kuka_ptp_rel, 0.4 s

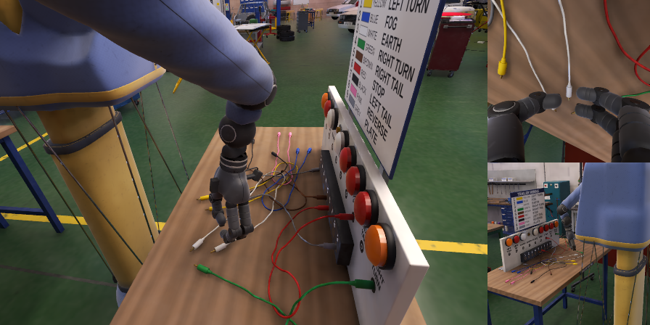R joints 92 52 -128 124 -69 -13 -150, 478 -357 60, -17 -13 -98, 63 -77 0, 22, tips 0 -23 159, 15 21 160, -15 21 160. Torso joints 893. Base. Camera 624 -798 538, -16 83 -53, 99 16 -6

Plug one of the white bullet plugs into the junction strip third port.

PTP_REL {A1 -0.74, A2 0.57, A3 -0.77, A4 0.16, A5 0.28, A6 -1.67, A7 -3.52}
GRIP(21.5)
